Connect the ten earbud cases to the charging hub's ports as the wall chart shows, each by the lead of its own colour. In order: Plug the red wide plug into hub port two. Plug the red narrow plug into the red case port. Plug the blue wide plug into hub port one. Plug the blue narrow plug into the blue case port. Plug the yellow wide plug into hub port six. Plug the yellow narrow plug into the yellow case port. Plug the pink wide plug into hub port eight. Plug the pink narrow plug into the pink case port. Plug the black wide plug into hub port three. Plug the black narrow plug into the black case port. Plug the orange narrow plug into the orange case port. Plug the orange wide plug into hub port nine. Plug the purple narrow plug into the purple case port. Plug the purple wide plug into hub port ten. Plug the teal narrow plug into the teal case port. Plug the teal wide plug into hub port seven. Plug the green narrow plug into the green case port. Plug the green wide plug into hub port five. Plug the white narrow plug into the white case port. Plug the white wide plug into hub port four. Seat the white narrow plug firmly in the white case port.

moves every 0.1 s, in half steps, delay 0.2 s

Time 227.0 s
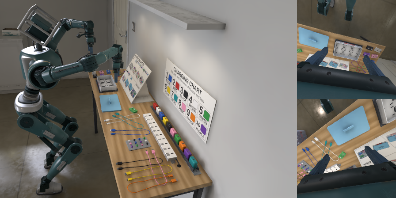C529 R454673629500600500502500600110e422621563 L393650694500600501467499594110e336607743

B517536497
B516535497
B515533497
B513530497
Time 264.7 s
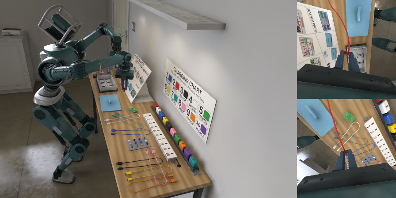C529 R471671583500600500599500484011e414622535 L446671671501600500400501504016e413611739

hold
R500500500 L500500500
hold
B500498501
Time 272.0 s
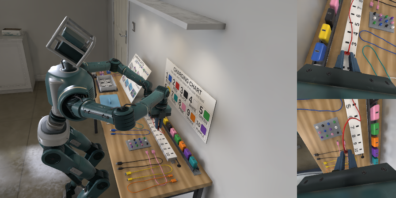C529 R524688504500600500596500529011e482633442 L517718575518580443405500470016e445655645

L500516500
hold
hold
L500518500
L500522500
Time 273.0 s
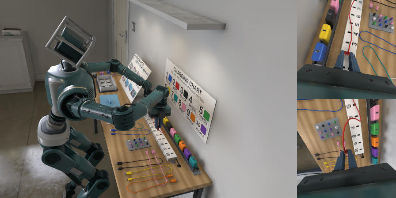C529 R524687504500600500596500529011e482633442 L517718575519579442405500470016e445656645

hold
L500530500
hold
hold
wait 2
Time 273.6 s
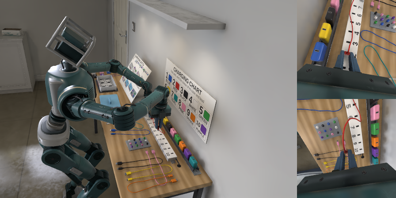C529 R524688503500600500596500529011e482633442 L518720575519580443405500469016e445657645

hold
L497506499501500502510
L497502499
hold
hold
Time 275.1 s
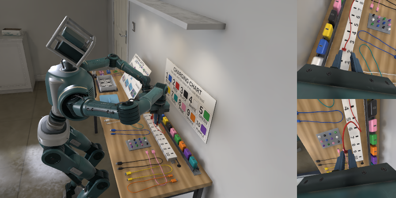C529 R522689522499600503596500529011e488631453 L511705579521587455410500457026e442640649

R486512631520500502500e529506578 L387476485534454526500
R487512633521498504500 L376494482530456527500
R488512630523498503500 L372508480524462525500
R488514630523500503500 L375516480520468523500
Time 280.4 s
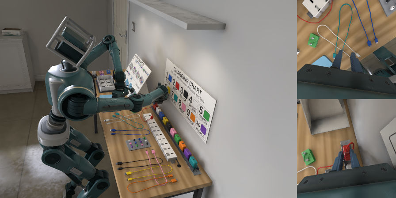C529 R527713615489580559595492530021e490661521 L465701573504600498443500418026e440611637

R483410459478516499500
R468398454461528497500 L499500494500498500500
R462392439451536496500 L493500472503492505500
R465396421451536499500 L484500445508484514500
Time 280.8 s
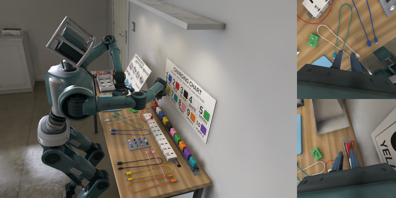C529 R523697607496587549598494520021e495646512 L465701573504600498443500418026e440611636

R473402407454534504500 L480506426512470525500
R478406399457530506500 L478512418515460533500
R479408396462526506500 L480518422515454538500
R483410396467522507500 L482524429513454541500
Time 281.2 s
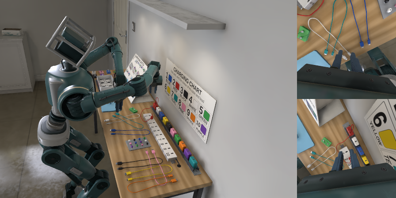C529 R517676589503598518600497497021e493626508 L461702559488599505460500408026e450613620

R487424410478514506500 L486536441508454542500
R489444430484508505500 L490548450505456541500
R493470460 L491556466502464531500
R496488486497502502500 L495558480499474522500
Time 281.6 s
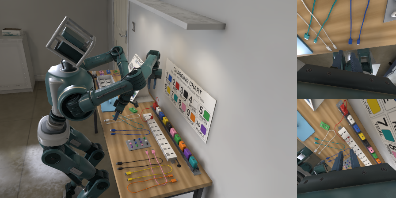C529 R514660571501600502599499486021e491616499 L458709546458591503493500400026e458626607

L499542491499486510500
L501520497
R500500500
hold
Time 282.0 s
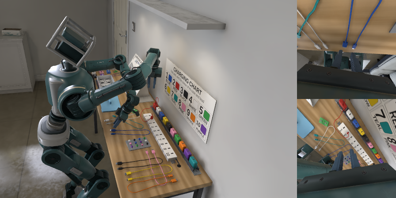C529 R514659569500600500599500485021e490615498 L458718543449586497505500400026e461635606

hold
L498506504499500510500
L492512507499502522500
L492518510498502529500
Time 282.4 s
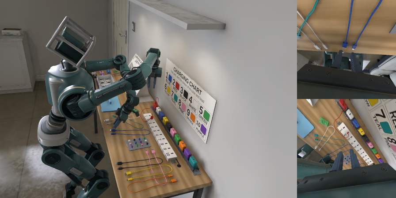C529 R514659569500600500599500485021e490615499 L457718543447585497505500400026e461636606

L492520510499500531500
L493522508499500526500
L494522506498500517500
L497524502
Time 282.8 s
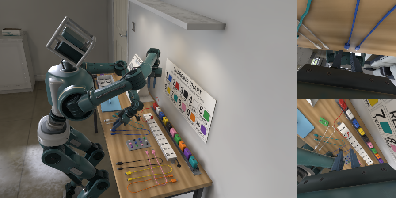C529 R514659569500600500599500485021e490615499 L456722545431572497504500400026e462646605

L498526501501500502500
L500522500
L500516500
L502510499
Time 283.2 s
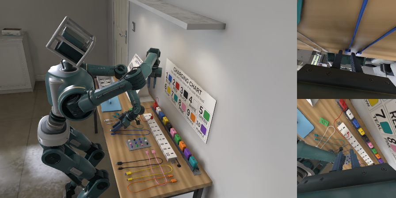C529 R514659569500600500599500485021e490615499 L455727546428569497504500400026e462651604

L500508500500500500497
hold
hold
hold
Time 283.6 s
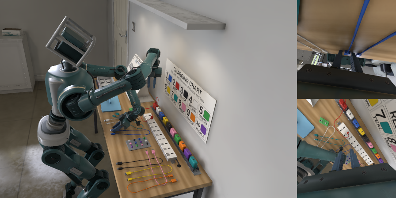C529 R514659569500600500599500485021e490615499 L455727546427569497504500400024e462652603

hold
L500504500499500498476
L502502499
hold
hold
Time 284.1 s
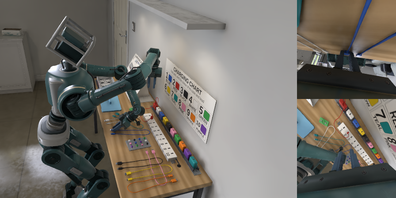C529 R514659569500600500599500485021e490615499 L455727546427569497504500400016e462652603

L499502498
hold
R496498498500500500497
R474490483498504501500e493482481
R445482465496512500500
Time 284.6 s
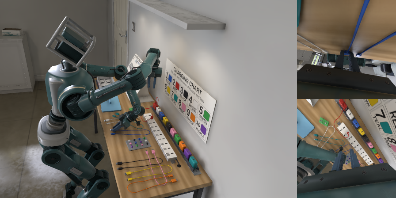C529 R514659569500600500599500485018e490615498 L455727546428569497504500400016e462652603

R412480445489526502500
R392488434484538505500 L500498500499498498500
R383510430480550509500 L504480511498492497500
R384534431478558510500e486480460 L512460528500482496500
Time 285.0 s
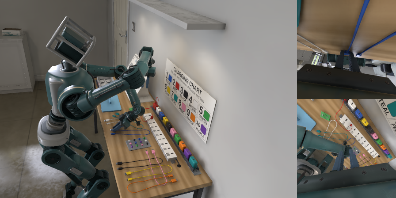C529 R497655559498600494595500469018e488609488 L455727546428569497504500400016e462651604

R393560440476564514500e494492469 L526454557500466493500e484446584
R404582447476566519500e505508476 L537464583502452492500
R418602455480566521500e516526479 L544476599504450491500
R429614462484564523500e520538479 L544486599505454493500
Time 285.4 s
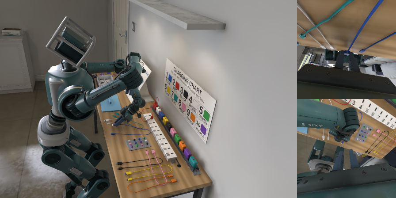C529 R475667546484597482573500431018e486607481 L460719556434573481527500404016e459642620

R439620466486564524500 L539494586503466494500
R446622471488560523500 L529498566501480497500
R454626476492554521500 L518500538502492499500
R464624482495546519500
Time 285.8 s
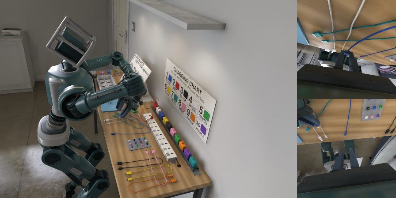C529 R462692539460590485535500406018e491617477 L468717574444576467550499414016e451638636

R477608488498532513500
R487584494501516506500 L500500500
R495550499501506502500
R499524498
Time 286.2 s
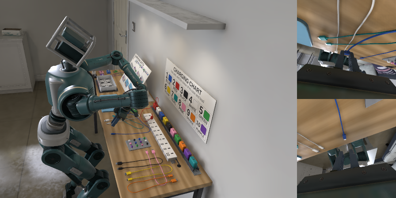C529 R456714536448585494511500401018e495630475 L469717576444576467551500414016e450638637

hold
hold
hold
R507512500500502512500
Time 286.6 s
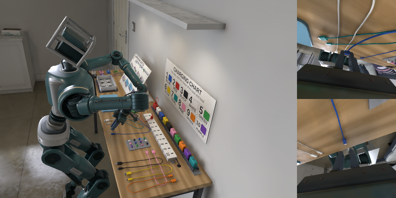C529 R456717536448585495510500401018e496632476 L469717576445576467551500414016e450638637

R514522501498504524500
R516530500499506526500
R512528500498504520500
R504526500500502512500
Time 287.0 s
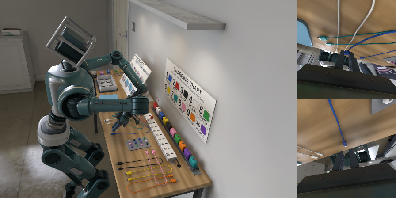C529 R458721536438578496508500400018e497640474 L469717576444576467551500414016e450638637

R503524501
R501522502
R501516502
R500510500
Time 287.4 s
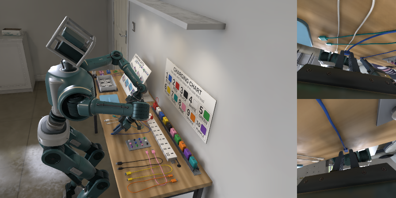C529 R459726536434575496507501400018e498645475 L469717576445576467551500414016e450638637

hold
hold
R500500500498500501482
hold
hold
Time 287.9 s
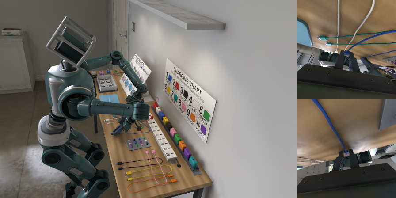C529 R459727536433575496507500400018e498646476 L469717576445576467551500414016e450638637

hold
hold
hold
L495470499
L488438500
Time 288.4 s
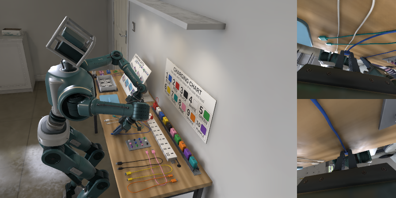C529 R459727536433574495507500400011e498646476 L469717576444576467551500414016e450638637

L482406501503510494500
L478388501506520487500
L480380502511532475500
L484388505513542467500e463402484
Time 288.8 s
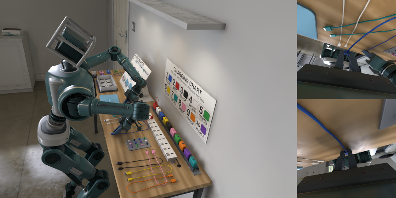C529 R459727536433574495507500400011e498646476 L466700576447580473545499411016e446626639

L493402508511550463500e461412481
Re499492503 L504420511510552462500e464434486
L523452516505550460500e471460498
L539484519502550460500
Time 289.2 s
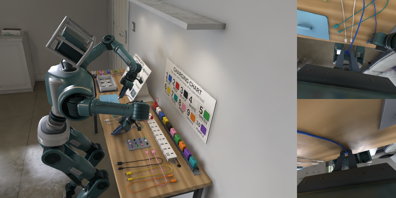C529 R459727536433574496507500400011e498645476 L464679578464593495513499401016e438608636

L549516520497550460500
L552540518495550459500
L555552519490550459500
R500494500 L554556517486550460500
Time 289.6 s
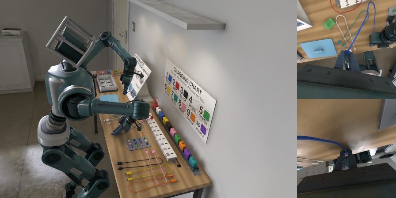C529 R459727536433574496507500400011e498645477 L473681582492600502476500403016e435607640

R497466499 L552556518482550462500
R495432499 L551556516479550464500
R490400499 L553556515475550466500
R486378499499498498500 L552556514472550468500e477578553
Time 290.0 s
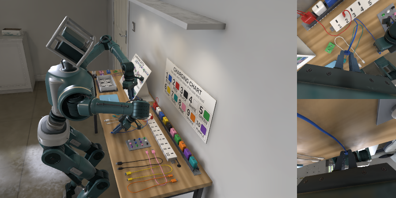C529 R459721536434575496507500400011e497641474 L485692585518598487443500418016e432618650

R480368498500492493500 L552554514468550470500e475586549
R475368496503486485500 L551552512468550473500
R472372496503480477500 L551548507465550476500
R473374493504474472500 L547548505466548481500
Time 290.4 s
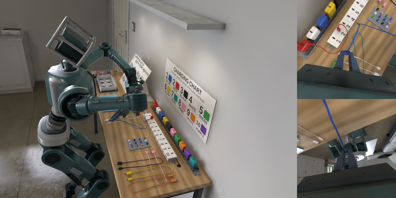C529 R455694536439579494511501401011e493625469 L495704587527587458417500445016e428635660

R483374491507468464500e451406496 L540550505473534486500
R498378489513462458500e443412489 L531550501483520491500
R528400484517458453500 L517534497493510495500
R560432479521456453500 L506516499
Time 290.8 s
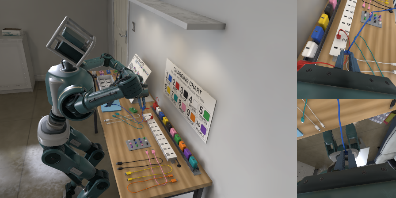C529 R451668534463592488533501406011e483606467 L504714588522574436405500468016e429654660

R595476477525456455500
R618516475527458459500 L500502500
R628544477527462463500
R627558479526466469500e497572423
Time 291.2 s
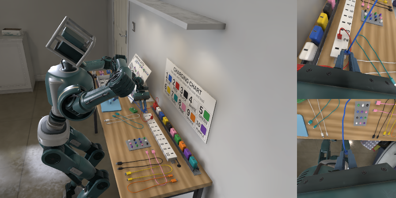C529 R469661529497600498560501420011e478607455 L504716588521573435405500469016e430657659

R623566481524472474500e495576431
R620570483522476478500e494574441
R618572484519478482500e493568453
R614572485517482485500e495558468
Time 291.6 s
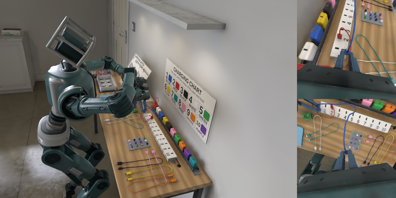C529 R494674525514598517576500435011e477622441 L504716588521573435405500469016e430656660

R596564486513488490500
R575550489509492492500
R543530494
hold
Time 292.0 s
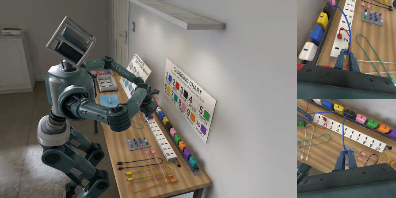C529 R514686522519594528582500443011e477632437 L504716588521573435405500469016e430656659

hold
hold
R501500502
L504500500
L519504496501500502500
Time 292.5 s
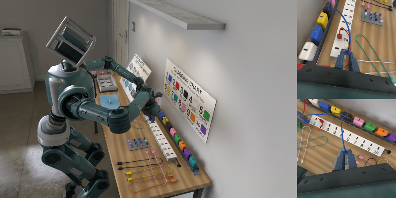C529 R516688522520594528582499443011e477633437 L504716588521573435405500469016e430656659

L535508493
L543506491503500501500
L542504492
L527502496
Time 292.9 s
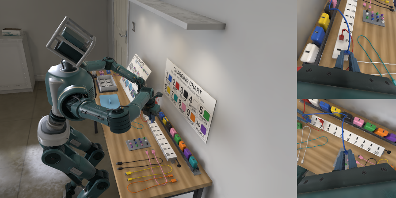C529 R516688522520594528582499443011e477633437 L509717587520574435405499469016e435658655

L511504498
L502508499
L500514500
L500512500
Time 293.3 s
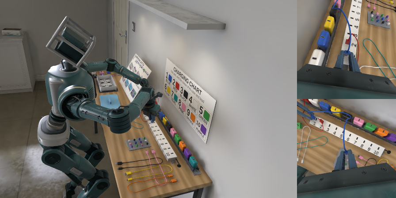C529 R516688522520594528582499443011e477633437 L514718586521574436405500469016e437659653

hold
hold
hold
L498510501
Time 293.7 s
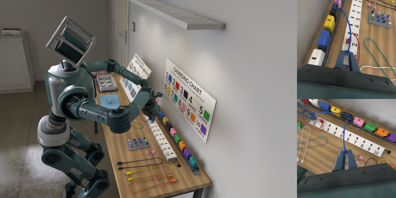C529 R516688522520594528582499443011e477633437 L514719586521574436405500469016e437659653

L498516501
L498520501
L497520499
L497522499
L497524499
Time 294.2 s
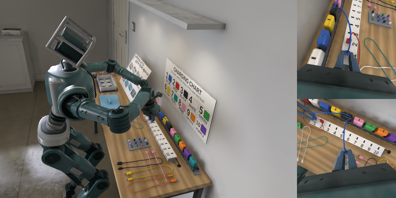C529 R516688522520594528582499443011e477633437 L514720586521573435405501469016e437660653

L497524499
L497520499
L497522499
L497524499
hold
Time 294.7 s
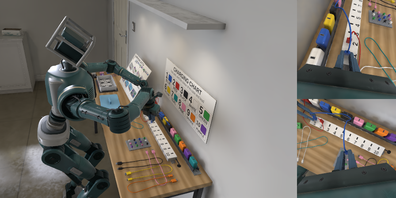C529 R516688522520594528582499443011e477633437 L514721586521573435405500469016e437661653

L497526499
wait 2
L497516499504500502510
L497508499
L501500497
